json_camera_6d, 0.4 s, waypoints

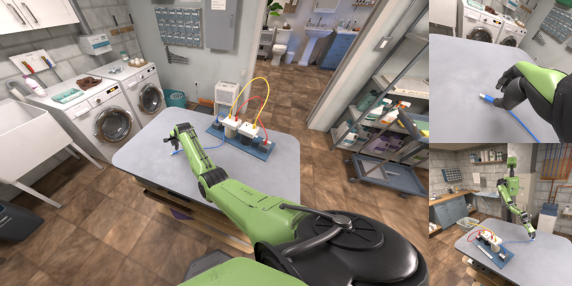R -224 17 819, -15 70 69, -45 -67 59, 23, tips 15 28 124, 24 66 125, 6 66 125, -10 40 66. Base. Head -21 47. Camera 678, 0 -68 -73
{"arm": {"position": [-0.224, 0.017, 0.819], "rotation": [-0.881, 0.224, -0.417, -0.449, -0.673, 0.588], "gripper": 0.023, "thumb": [0.015, 0.028, 0.124], "index": [0.024, 0.066, 0.125], "middle": [0.006, 0.066, 0.125], "ring": [-0.010, 0.040, 0.066]}, "base": [0.000, 0.000, 0.000], "head": [-0.367, 0.825]}

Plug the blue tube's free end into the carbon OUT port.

{"arm": {"position": [-0.230, 0.053, 0.857], "rotation": [-0.887, 0.202, -0.415, -0.433, -0.677, 0.595], "gripper": 0.023, "thumb": [0.015, 0.028, 0.124], "index": [0.024, 0.066, 0.126], "middle": [0.006, 0.066, 0.125], "ring": [-0.009, 0.040, 0.066]}, "base": [0.000, 0.000, 0.000], "head": [-0.368, 0.825]}
